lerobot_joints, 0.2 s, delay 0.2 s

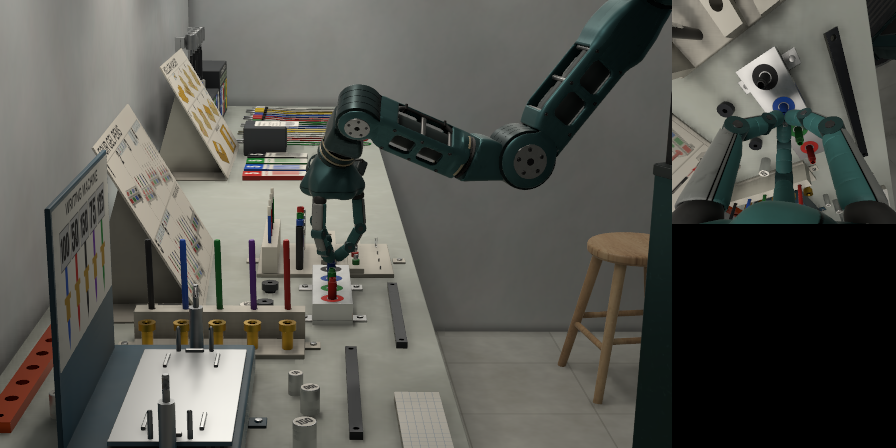R joints -74 31 83 -37 -96 -120, 276 446 78, 0 0 -100, -100 -8 0, 2, tips 0 -9 152, 9 5 152, -8 4 152. Torso joints 676. Base. Camera -1227 1226 564, 86 -45 -25, -46 -89 1
{"j1.pos": -74.2, "j2.pos": 30.6, "j3.pos": 83.1, "j4.pos": -37.4, "j5.pos": -95.9, "j6.pos": -120.2, "grip.pos": 2, "thumb_x.pos": 0.0, "thumb_y.pos": -9.1, "thumb_z.pos": 152.0, "index_x.pos": 8.9, "index_y.pos": 5.1, "index_z.pos": 151.8, "middle_x.pos": -7.7, "middle_y.pos": 4.5, "middle_z.pos": 151.9, "t1.pos": 676.3, "forward.pos": 0.0, "left.pos": 0.0, "turn_left.pos": 0.0}

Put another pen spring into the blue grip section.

{"j1.pos": -74.2, "j2.pos": 30.6, "j3.pos": 82.5, "j4.pos": -37.4, "j5.pos": -95.5, "j6.pos": -119.8, "grip.pos": 0, "thumb_x.pos": 0.0, "thumb_y.pos": -6.2, "thumb_z.pos": 151.2, "index_x.pos": 5.4, "index_y.pos": 3.8, "index_z.pos": 150.3, "middle_x.pos": -4.6, "middle_y.pos": 2.4, "middle_z.pos": 150.2, "t1.pos": 676.3, "forward.pos": 0.2, "left.pos": 0.0, "turn_left.pos": 0.0}
